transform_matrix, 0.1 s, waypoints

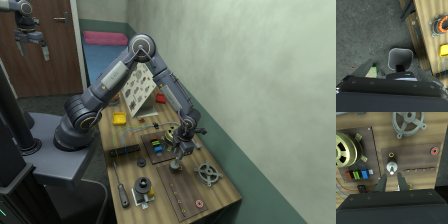R 78 -619 145, 0 1 -100, -87 -49 0, 30. L 380 202 341, 0 0 -100, 0 -100 0, 110. Base. Camera -442 -504 780, 79 -4 -61, 9 -98 18
right matrix: 0.486 -0.874 0.000 0.078 -0.874 -0.486 0.008 -0.619 -0.007 -0.004 -1.000 0.145; gripper: 0.030
left matrix: 1.000 0.000 -0.002 0.380 0.000 -1.000 0.001 0.202 -0.002 -0.001 -1.000 0.341; gripper: 0.110
base: 0.000 0.000 0.000

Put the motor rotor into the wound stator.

right matrix: 0.479 -0.878 -0.002 0.078 -0.878 -0.479 0.001 -0.620 -0.002 0.001 -1.000 0.112
left matrix: 1.000 0.000 -0.001 0.380 0.000 -1.000 0.000 0.201 -0.001 0.000 -1.000 0.341
